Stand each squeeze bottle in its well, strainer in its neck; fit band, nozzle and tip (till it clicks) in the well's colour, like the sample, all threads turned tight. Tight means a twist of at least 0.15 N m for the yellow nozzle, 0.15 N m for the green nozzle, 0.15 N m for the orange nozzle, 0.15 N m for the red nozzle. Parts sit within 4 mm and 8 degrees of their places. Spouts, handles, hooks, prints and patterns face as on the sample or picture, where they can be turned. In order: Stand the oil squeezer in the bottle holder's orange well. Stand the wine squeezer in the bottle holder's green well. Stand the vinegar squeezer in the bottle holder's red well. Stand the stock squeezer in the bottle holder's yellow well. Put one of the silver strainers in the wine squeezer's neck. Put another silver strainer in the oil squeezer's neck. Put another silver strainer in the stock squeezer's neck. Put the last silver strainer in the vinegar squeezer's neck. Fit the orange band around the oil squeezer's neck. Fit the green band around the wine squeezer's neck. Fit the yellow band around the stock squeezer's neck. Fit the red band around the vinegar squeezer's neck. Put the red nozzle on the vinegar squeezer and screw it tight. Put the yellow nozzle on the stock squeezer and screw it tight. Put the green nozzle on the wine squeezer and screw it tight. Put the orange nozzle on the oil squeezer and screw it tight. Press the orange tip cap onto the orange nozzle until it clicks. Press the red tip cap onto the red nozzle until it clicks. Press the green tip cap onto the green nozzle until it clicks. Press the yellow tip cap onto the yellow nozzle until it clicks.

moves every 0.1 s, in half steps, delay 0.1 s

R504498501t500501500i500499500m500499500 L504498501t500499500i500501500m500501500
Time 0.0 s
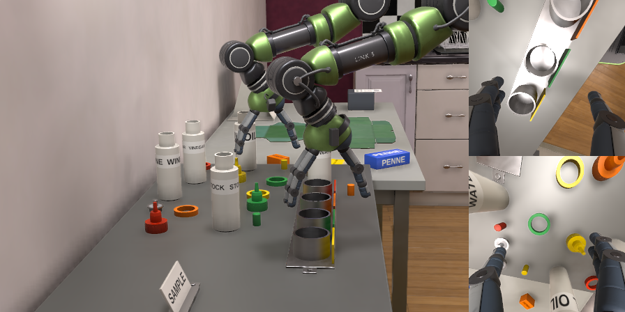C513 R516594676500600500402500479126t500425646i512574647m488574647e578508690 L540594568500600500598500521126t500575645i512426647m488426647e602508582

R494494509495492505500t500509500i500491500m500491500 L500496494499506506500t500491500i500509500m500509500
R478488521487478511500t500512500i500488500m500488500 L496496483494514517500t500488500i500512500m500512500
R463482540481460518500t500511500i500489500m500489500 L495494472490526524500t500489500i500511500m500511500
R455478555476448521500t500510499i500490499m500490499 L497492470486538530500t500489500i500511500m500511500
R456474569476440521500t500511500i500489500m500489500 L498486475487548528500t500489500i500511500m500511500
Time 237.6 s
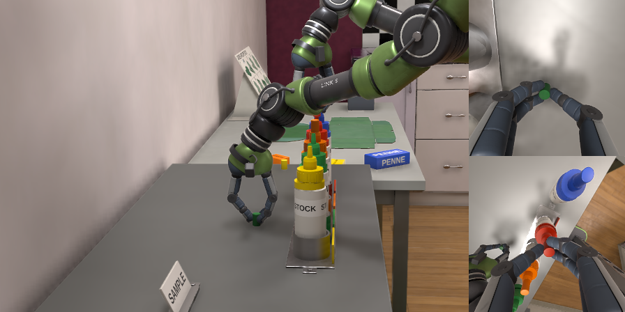C513 R541563631506600503592493538005t500488645i512508646m488513646e635532620 L506612595505600499401505513006t500511645i512488646m488490647e580519542

hold
L503498497
hold
Rt500509496i500496499
hold
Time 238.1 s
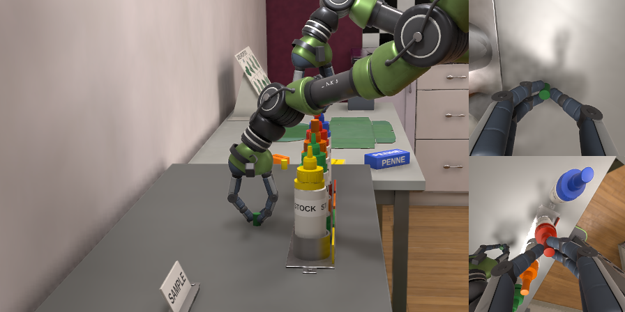C513 R541563631506600503592493538005t500488645i512508647m488513646e635532620 L506612595505600499401505513006t500511645i512488646m488490647e581520542

hold
R502510499t500513494i500491496m500487495
R502520499t500515493i500489495m500485494
R502530499t500515493
R502534499m500485493
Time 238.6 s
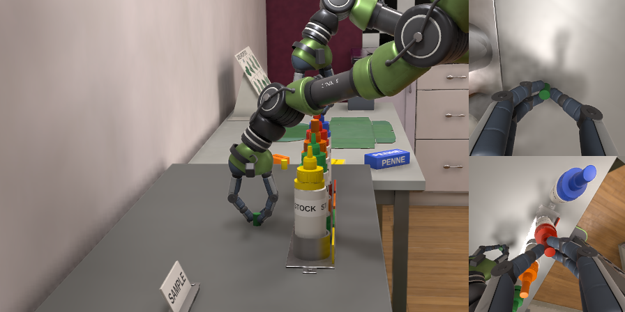C513 R541565632506600503592493538004t500489645i512509647m488512646e635532620 L506612595505600499401505513006t500511645i512488646m488490647e581520542

R502534499
R503534497t500516492i500489495m500484493
R505534497t500518491i500486493m500485494
R502528499t500519491i500484493m500483494
R504508499t500519491i500485493m500481493
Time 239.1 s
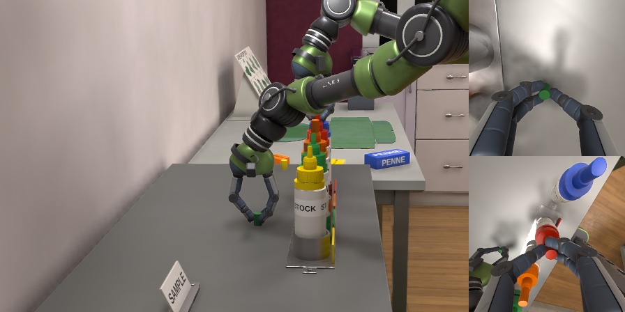C513 R540568631505600503592494538000t500492642i512504644m488514646e636532620 L506612594505600500401505513006t500511645i512488646m488490647e580519542

R506488500i500487494
R506478500 L500498500
R504474499
R502474499t500515492i500490495m500481492
Rt500511495i500494497m500484494
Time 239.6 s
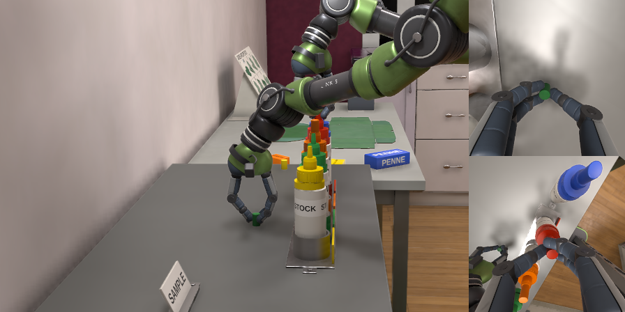C513 R541565631506600502592493538000t500493643i512503644m488515647e635532620 L506612595505600499401505513006t500511645i512488646m488490647e581520542

hold
R502496499
hold
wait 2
R502510499
R502520499t500509496i500495498m500487495
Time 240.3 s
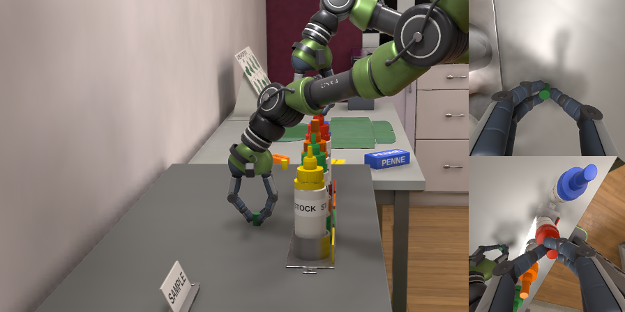C513 R541565631506600502592493538000t500492643i512503644m488515647e635532620 L506612595505600499401505513006t500511645i512488646m488490647e581520542

R502520499t500503499i500498500m500496499
Rt500499500i500501500m500501500
Rt500498500i500502500m500502500
Rt500497500i500503500m500503500
Rt500496500i500504500m500503500
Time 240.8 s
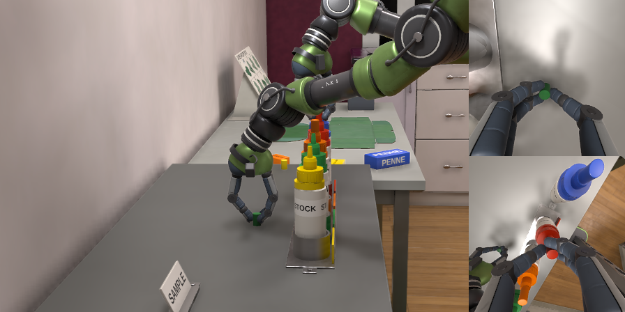C513 R541567632506600502592493538004t500490643i512505645m488518647e636532620 L506612595505600499401505513006t500511645i512488646m488490647e581520542

Rt500489501i500517501m500508499
Ri500520501m500508499
Rt500492501i500520501
Rt500496501i500516501m500502499
Rm500499499
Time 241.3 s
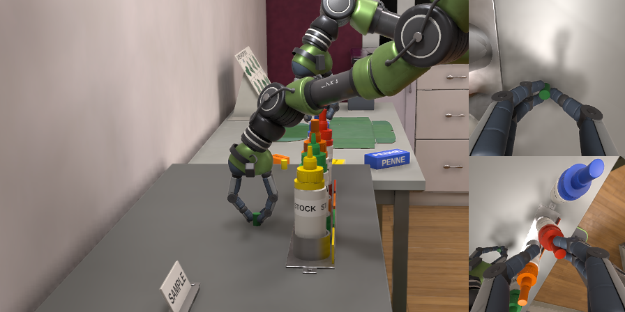C513 R541567632506600503592493538029t500479645i512523645m488529647e636532620 L506612595505600499401505513006t500511645i512488646m488490647e581520542

Ri500503501m500497499
Rt500499500i500495500m500495500
R500496498i500492500m500495500
R503490497
R505474497500500502500
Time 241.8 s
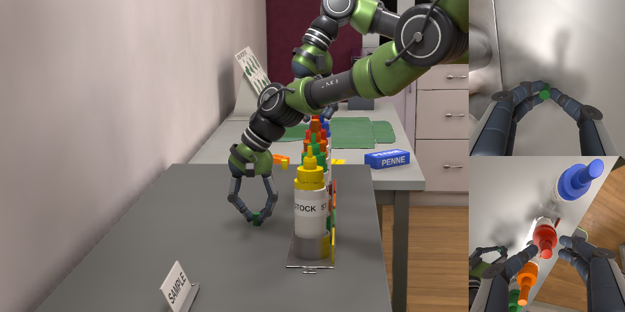C513 R541567632506600503592493538030t500477645i512526646m488524646e636532620 L506612595505600499401505513006t500511645i512488646m488490647e581520542

R507462498499500504500t500503500i500497500m500497500
R507460498t500511500i500490500m500489500
R505468497t500511500i500489500
Rt500501500i500496500m500496500
Rt500505498i500496499m500496499
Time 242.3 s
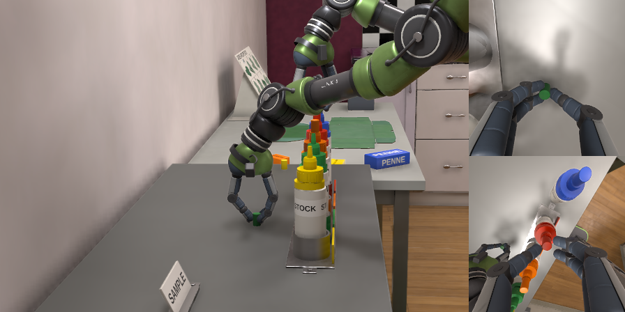C513 R542561631505600502592495538010t500486645i512514646m488514646e636532620 L506612595505600499401505513006t500511645i512488646m488490647e580520542

R500502498t500503500i500497500m500498500
R502510499m500496501
R502520499t500502501i500497501m500497501
R502526499t500504500i500496500m500496500
R502532499t500504500i500495500m500494500
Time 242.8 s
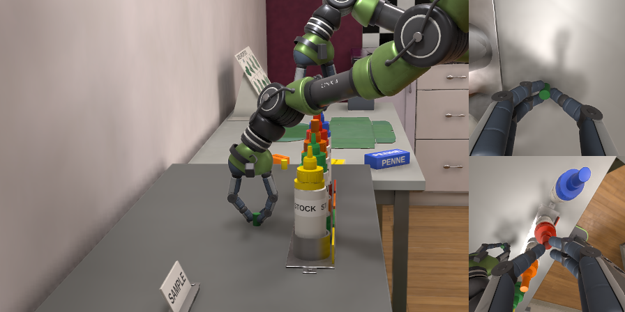C513 R541563631504600502592495538004t500490645i512511647m488510647e636532620 L506612595505600499401505513006t500511645i512488646m488490647e581519542

R504536499t500498501i500495500
R504538499i500494500m500494500
R506534500t500501500i500497499m500496499
R506516500t500504499i500494497m500494497
R506498500t500503500i500495498m500495498
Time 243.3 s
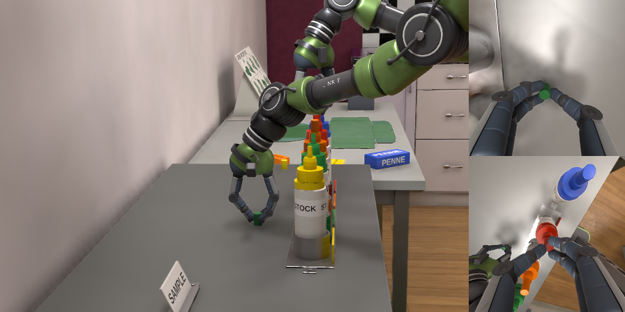C513 R541564631503600502593496538002t500491644i512511648m488509648e636532620 L506612594505600500401505513006t500511645i512488646m488490647e580519542

R506488501t500501500i500498500m500498500
R504482499t500499500i500501501m500501501
R504484499t500497500i500503501m500503501
R507488498t500496500i500504500m500504500
R505500497t500491500i500509499m500511499
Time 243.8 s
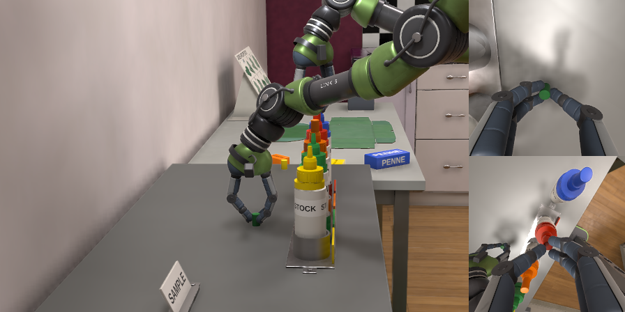C513 R541562631505600502592495538005t500489644i512512648m488510648e636532620 L505612595505600499401505513006t500511645i512488646m488490647e581520542

R502512499t500495501i500503499m500505499
R499524498t500496501i500503499m500504499
R497528497t500499501
R499524498
Ri500499500
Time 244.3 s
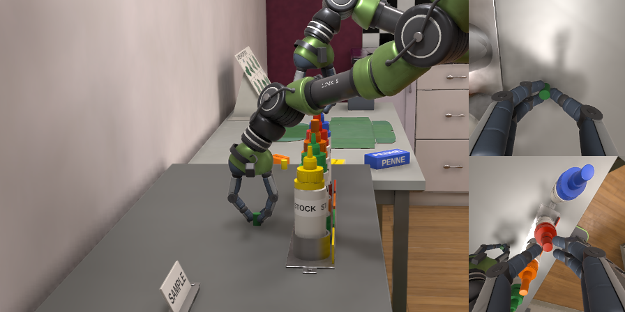C513 R541564631505600502592495538017t500483645i512517647m488517647e636532620 L506612595505600499401505513006t500511645i512488646m488490647e581520542

Ri500499500
Rt500504500i500496500m500495500
Rt500505500i500495500
Rt500505500i500495500m500494500
R500500498t500505500i500495500m500494500
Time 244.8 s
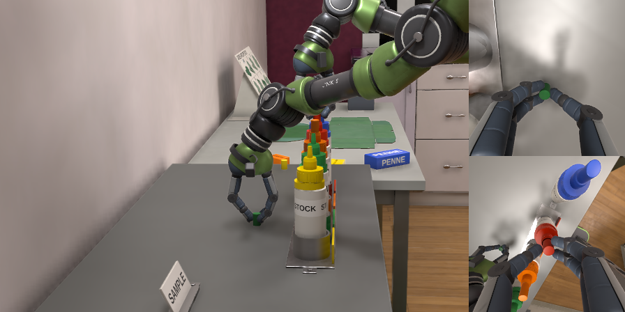C513 R541566631505600502592495538010t500486645i512514647m488513647e637532620 L506612595505600499401505513006t500511645i512488646m488490647e581520542

Rt500499500i500498500m500494500
Rt500504499i500497499m500497499
Rt500513494i500490496m500491495
Rt500518491i500487494m500489494
Rt500516492m500488494
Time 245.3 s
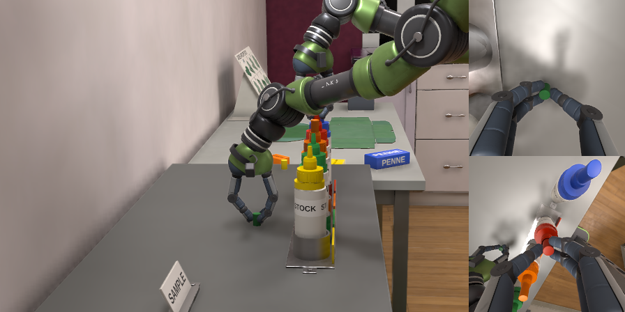C513 R541566631505600502592495538006t500488645i512512647m488510647e637532620 L506612595505600499401505513006t500511645i512488646m488490647e581519542

Ri500487495
Rt500515493m500487494
Ri500486494
hold
R502496499
R502492499
R502486499t500516492m500486494
R502484499t500517492i500485494
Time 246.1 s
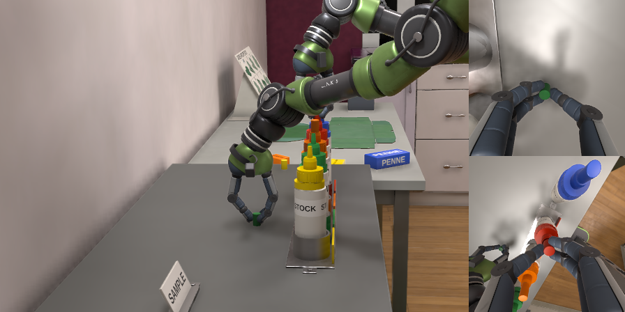C513 R541566631505600502592495538004t500489644i512511646m488510646e637532620 L506612595505600499401505513006t500511645i512488646m488490647e581520542

R503486497i500485493
hold
Rt500518491i500484493m500484493
Rt500520490i500482492m500483492
hold
Rt500521489
hold
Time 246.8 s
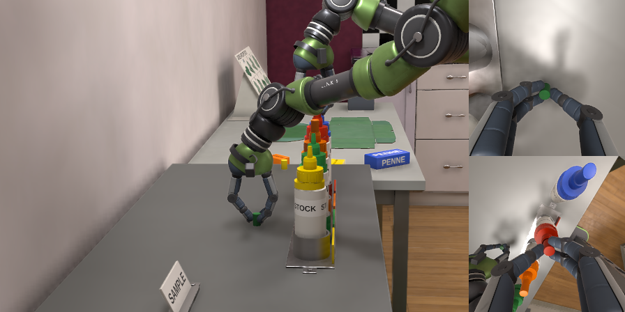C513 R541564631505600502592495538003t500490644i512511646m488509646e636532620 L506612595505600499401505513006t500511645i512488646m488490647e581520542

hold
R500506498t500518491i500484493m500485493 L502484499
R500512498t500513494i500489495m500489495 L502466499
R502516499t500504499i500496499m500496499 L502436499
R502512499t500499500i500501500m500501500 L502410499
Rt500498500i500502500m500502500 L503386497
Rt500498499i500503499m500503499 L508374494500498500500m500508497
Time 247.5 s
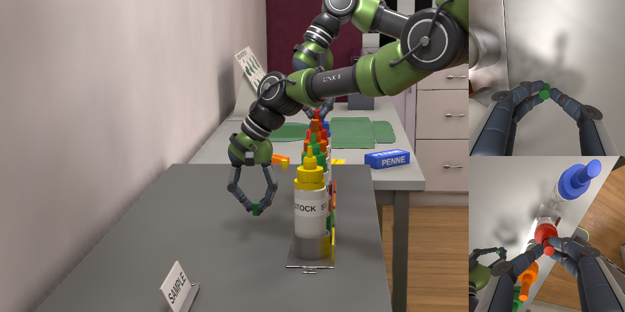C513 R541566631505600502592495538006t500488645i512512647m488510647e637532620 L506605595505600500401505513006t500511645i512488646m488490647e583522539

R502502499t500497500i500504500m500504500 L513372491t500490496i500508498m500509497
R502500499t500489500i500511500m500512500 L520376487499496498500t500489495i500508497m500510496
R504492499 L529384483499494498500t500488495i500509497
R504482501i500506500 L539394477499494498500
R501468502500502500500m500503500 L551404472500492498500t500489495
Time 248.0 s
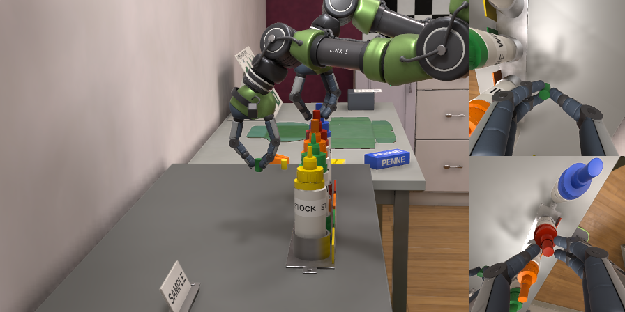C513 R541566631505600502592495538027t500477645i512522646m488521646e637532620 L509579593505600500401505511005t500511645i512488646m488490647e590525535

R495460511500504500500 L561414464500492498500
R478468529500508500500t500500501 L573422455
R460488554500514500500t500502500i500498500m500498500 L586428448499494498500
R442520582500520500500 L590438445499494498500
R434546605500524500500t500502500 L590448447
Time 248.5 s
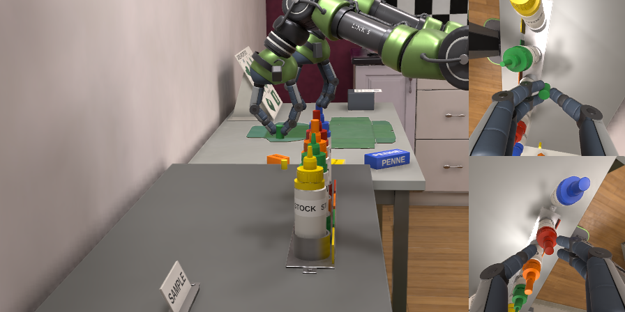C513 R537561636505600502594495533028t500477645i512522646m488522646e630532622 L522563585506600500400506506005t500511645i512488646m488490647e599529527

R440568623500526500500t500504499i500498499m500498499 L573468455
R454578633502528500500t500501500i500500501m500499500 L554486466
R471584639502528500500t500503499i500497499m500497499 L534496480
R486584643502530500500t500498501i500501501m500501501 L517500490t500491496i500508496m500509496
R498586646502530500500t500499501m500501501 Lt500493497i500507497m500508497
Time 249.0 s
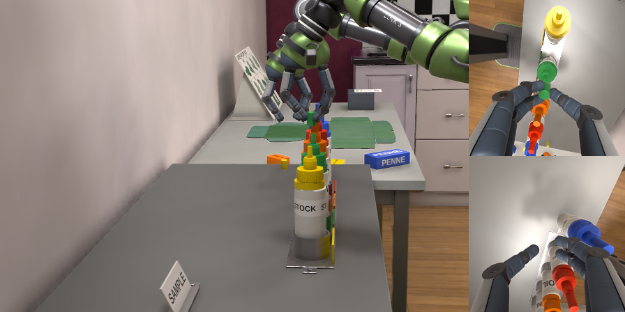C513 R527575660506600500599494516023t500480644i512520646m488520646e618531628 L533558578506600500400506505005t500511645i512488646m488490647e606531521

R506586646502530500500
R511586645502528500500 Li500506498
R513586644501526502500
R512586639504526501500
R512584631504522501500
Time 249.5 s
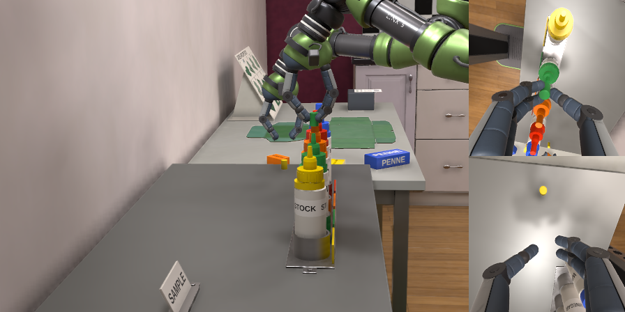C513 R527592689506600499600494497026t500478646i512521647m488521647e610528638 L534558578507600500400507505005t500511645i512488646m488490647e606531521

R511574604504518501500
R510560575502512500500
R506538541
R504518517502504500500
hold
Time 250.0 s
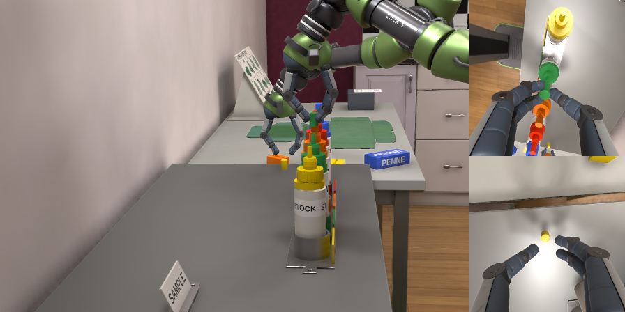C513 R528605706505600499599494487026t500478646i512521647m488521647e603523648 L534558579507600500400507505005t500511645i512488646m488490647e606531521

hold
hold
hold
hold
R500514500 L501508494
R498530500t500504500i500496500m500495500 L501518490
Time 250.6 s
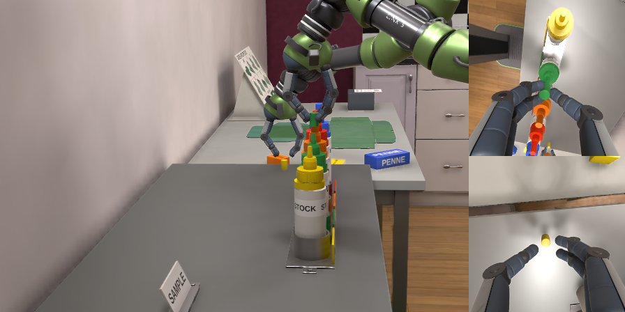C513 R528605707505600499599495486026t500478646i512521647m488521647e603523648 L534558578507600500400507505005t500511645i512488646m488490647e606531521

R498538500t500503499i500497499m500497499 L501522488
R499534498t500503500i500496500m500497500 L502520492
R500524498t500505500i500494500m500495500 L501518494
R500514498i500495500 L503518497
Rt500505500i500494500m500495500
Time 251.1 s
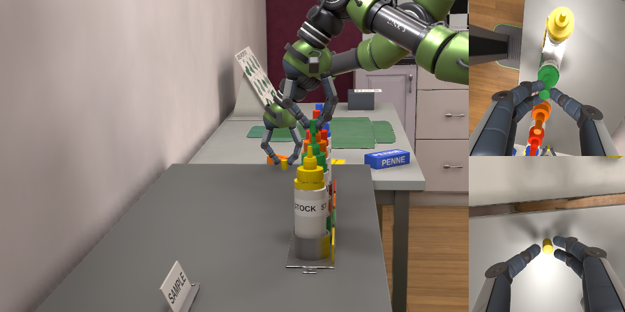C513 R528612707505600499599495486015t500483645i512516647m488516647e601522650 L533562577507600500400507505005t500511645i512488646m488490647e607531520

Rt500505500i500494500m500495500
Rt500505500i500495500m500495500
Rt500501500i500499500m500499500 L500500498
Rt500505498i500496498m500496498
Rt500510495i500492496m500492496
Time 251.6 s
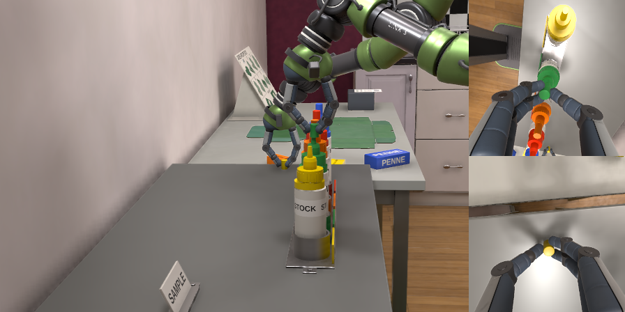C513 R528612707505600500599495486008t500487646i512512647m488513647e600521650 L534563577507600500400507505005t500511645i512488646m488490647e608531520

Rt500513493i500490495m500490495
Rt500512494m500491496
Ri500490496m500490496
hold
Rt500511496
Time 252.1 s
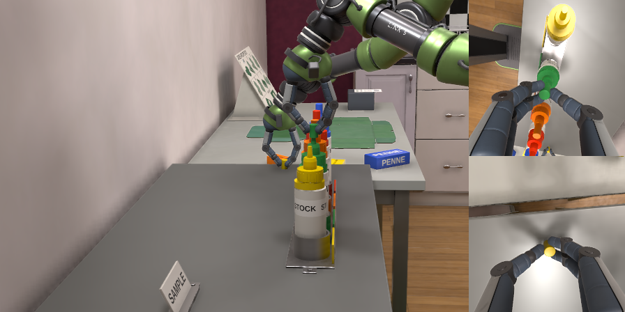C513 R528612707505600499599495486005t500489644i512510646m488511646e600521650 L533563577507600500400507505005t500511645i512488646m488490647e608531520

R501496496
hold
hold
hold
L503508497t500491497i500508497m500509496
L503520497t500487494i500512495m500513494
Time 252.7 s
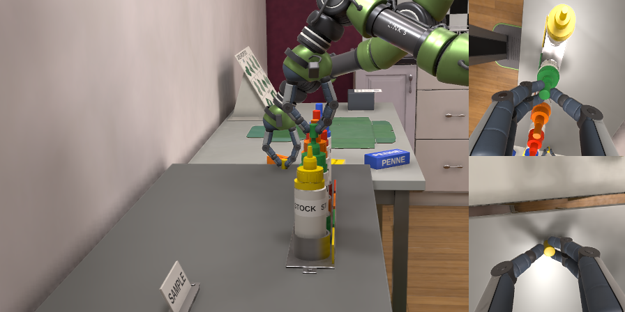C513 R527612707505600499599495486005t500489645i512510646m488511646e601522650 L533563577507600500400507505005t500511645i512488646m488490647e608531520

L503530497t500486494
L502534499
L500534498i500512495
L503534497t500485494i500513495m500513495
L503534497t500484493i500515494m500512495
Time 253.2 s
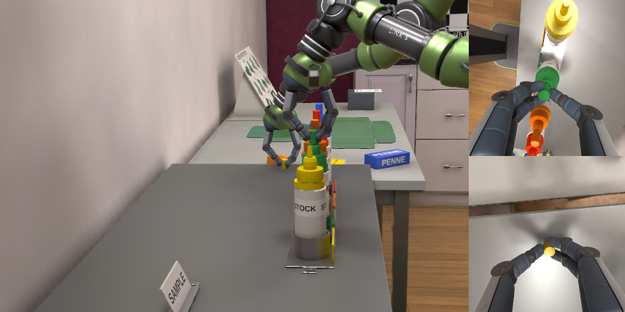C513 R528612707505600500599495486005t500489645i512510646m488511646e600521650 L533567577506600500400506505002t500510644i512488645m488494645e608531519

L503526497t500481490m500514494
L503506497t500480489i500516493m500513494
L505488495t500481490
L505478497
L505472497
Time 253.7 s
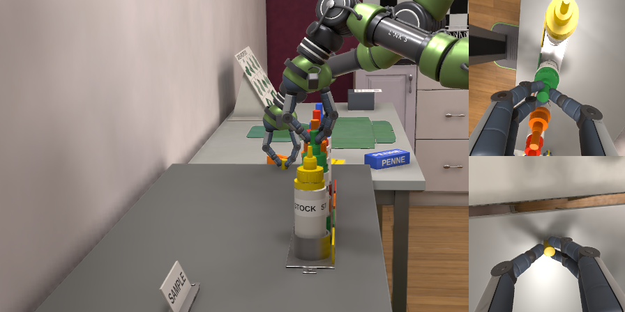C513 R527612707505600499599495486005t500489645i512510646m488511646e600522650 L533568577507600500400507505000t500509643i512487646m488496644e608531519

Lt500484492i500516494m500510495
R505496497 Lt500488495i500513496m500507497
L503492497
Li500513495
Lt500487494
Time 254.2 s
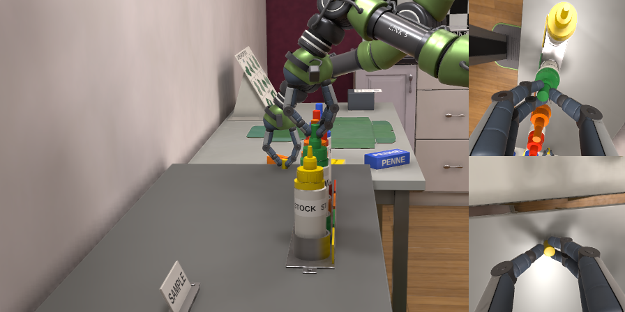C513 R528612707505600499599495486005t500489645i512510646m488511646e601522650 L534565577507600500400507505001t500509644i512487646m488495645e608531519

hold
hold
hold
L502508499
L502518499t500492497i500509497m500505498
L502522499t500497499i500503499m500502499
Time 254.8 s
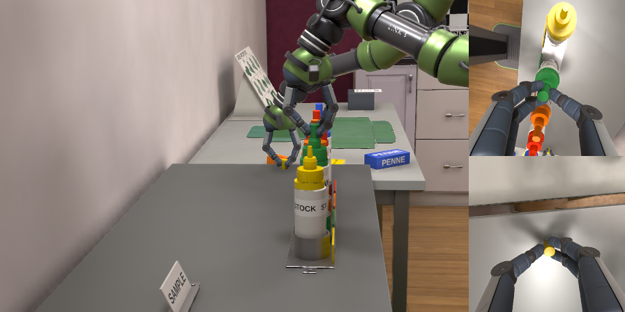C513 R528612707505600499599495486005t500489645i512510646m488511646e601522650 L534565577507600500400507505001t500509644i512487646m488495645e608531519

L500516498t500501500i500499500m500499500
L501508496t500502500i500498500m500498500
Lt500503500i500497500m500497500
L503502497t500504500i500496500m500495500
L503500497t500511500i500490499m500483501
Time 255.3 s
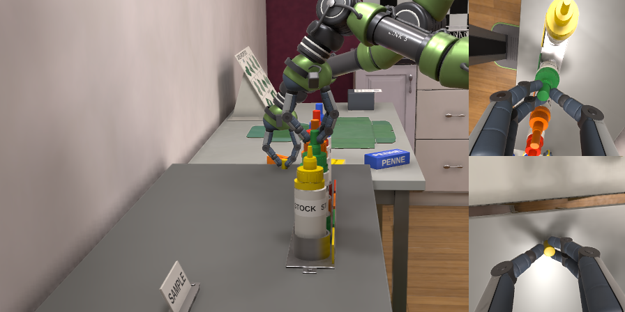C513 R528612707505600499599495486005t500489645i512510646m488511646e601522650 L533568577507600500400507505007t500513644i512484647m488494645e609531519

L505492497t500510501i500489500m500480502
L505482497i500491500m500480502
L505466497i500495499m500484501
L504454499t500502500i500499499m500489501
L504460499t500501500i500502499
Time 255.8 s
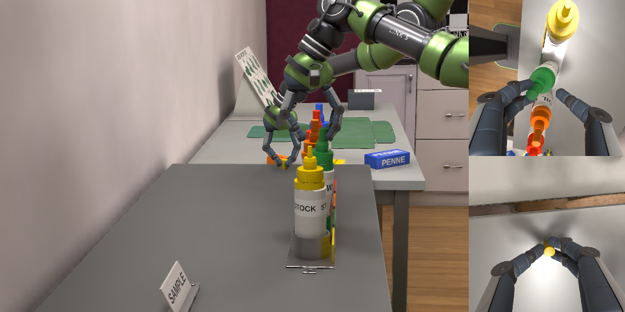C513 R528612707505600499599495486005t500489645i512510646m488511646e601522650 L534565577506600500400507505035t500523645i512469647m488473646e608531519

Li500504500m500496501
Li500506500m500505500
Lm500508500
Li500504500m500508500
hold
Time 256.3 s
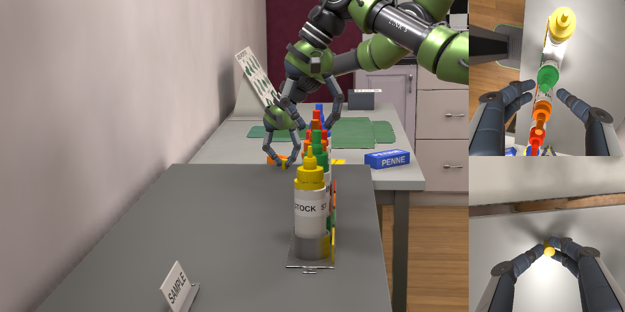C513 R528612707505600499599495486005t500489645i512510646m488511646e601522650 L534561577507600500400507505033t500524645i512475646m488473647e608531520

hold
hold
Lm500501500
hold
hold
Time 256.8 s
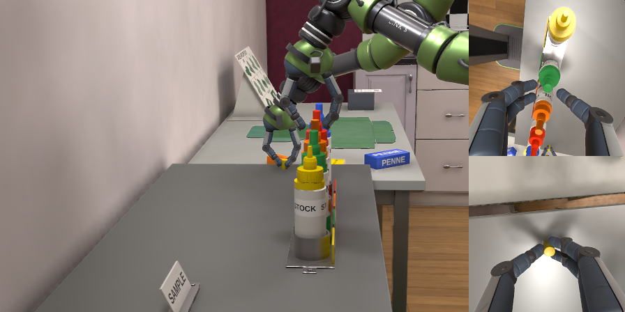C513 R528612707505600499599495486005t500489645i512510646m488511646e601522650 L534561577507600500400507505030t500524645i512477646m488477647e608531520

hold
hold
hold
hold
R499484481500496500500 L503484495
R494468459500492500500 L507474489500498500500
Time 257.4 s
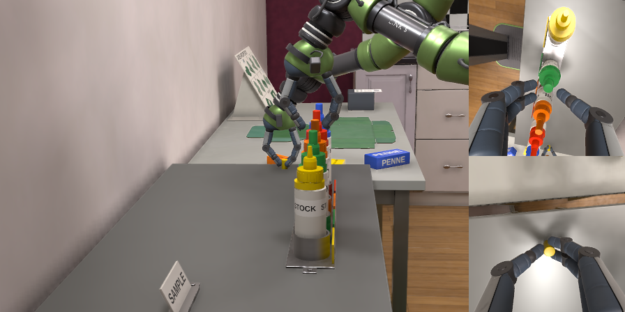C513 R528612707505600499599495486005t500489645i512510646m488511646e601522650 L534561577507600500400507505030t500524645i512477646m488477647e608531520

R485452420500484500500 L518472478500496500500
R478442385500476500500 L531484460500492500500
R472440357500468500500 L546504442500488500500
R470438342500464500500 L558522426500484500500
R470440335500462500500 L567540414500478500500
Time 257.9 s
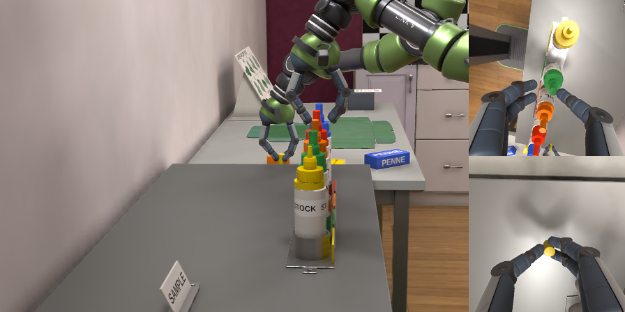C513 R524603689505600500600495500005t500489645i512510646m488511646e608527638 L539558572507600500400507500030t500524645i512477646m488477647e613532514

R468442333498460500500 L572554411498474500500
R468442333498460500500 L570564413498472500500
R468442335498458500500 L564570419498470500500
R468442335498458500500 L558576428498472500500
R466442334498456500500 L549580436498474500500
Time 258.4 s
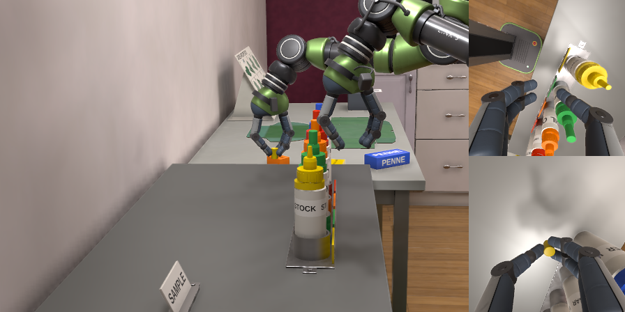C513 R518592657505600502596494527005t500489645i512510646m488511646e612530628 L552569555507600501402507483030t500524645i512477646m488477647e629530500

R468444333498456500500 L542588449498478500500
R468444333500456500500 L534596457498482500500
R468442335500458500500 L526600470500486500500
R470442335500458500500 L520598478500490500500
R478442334499458498500 L514582487
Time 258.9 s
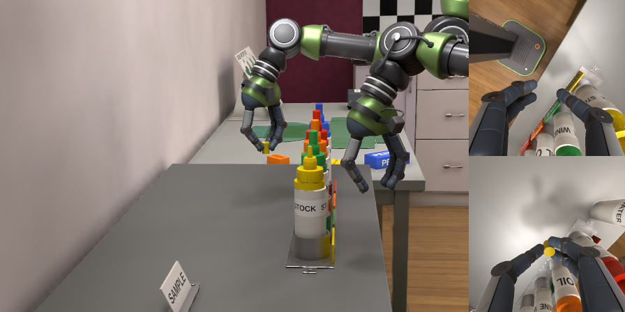C513 R511581624505600504584494553005t500489645i512510646m488511646e609529623 L559587546507600501405507469030t500524645i512477646m488477647e636528494

R487442332498458500500 L507562496
R503442334498460500500 L502538499
R519442336498460500500
R539442339498460500500
R553442340500458500500
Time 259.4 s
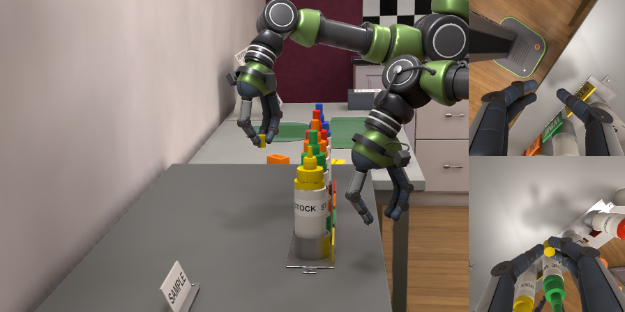C513 R510570592504600506566493574004t500489645i512509646m488511646e604528616 L560598545507600501406507468030t500524645i512477646m488477647e636528494

R567444344500458500500i500496499
R576448348500458498500i500502501m500487495
R579452353499460498500
R579458361499462498500
R566472385498468500500
